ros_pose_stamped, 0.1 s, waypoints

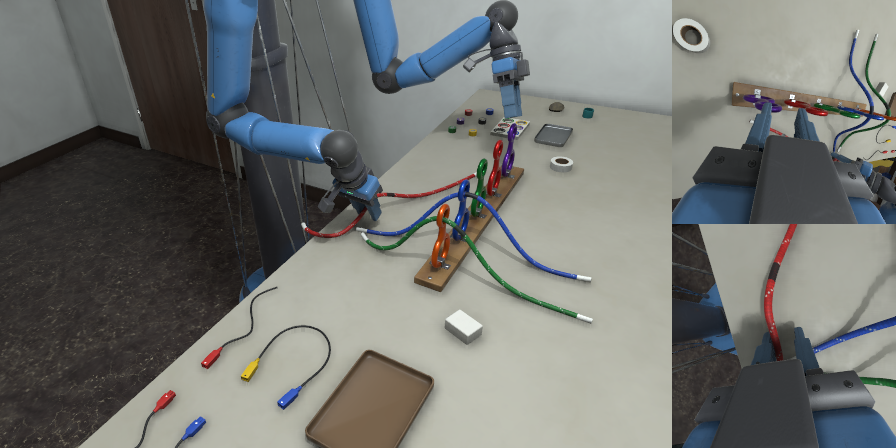R 288 -130 787, 3 43 -90, 100 -7 0, 30. L 500 203 944, 34 -32 -88, -1 -94 34, 35. Base. Camera 811 -989 1442, -48 67 -56, 83 55 -6
right_pose: {position: {x: 0.2881, y: -0.1301, z: 0.7870}, orientation: {x: -0.714, y: -0.665, z: -0.161, w: 0.149}}
right_gripper: {position: 0.0302}
left_pose: {position: {x: 0.5003, y: 0.2027, z: 0.9441}, orientation: {x: 0.970, y: 0.026, z: 0.172, w: 0.170}}
left_gripper: {position: 0.0350}
base: {forward: 0.0000, left: 0.0000, turn_left: 0.000}

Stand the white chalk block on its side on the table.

right_pose: {position: {x: 0.3173, y: -0.0864, z: 0.8172}, orientation: {x: -0.743, y: -0.634, z: -0.163, w: 0.141}}
right_gripper: {position: 0.0332}
left_pose: {position: {x: 0.5001, y: 0.2027, z: 0.9441}, orientation: {x: 0.970, y: 0.026, z: 0.172, w: 0.170}}
base: {forward: 0.0000, left: -0.0001, turn_left: 0.000}
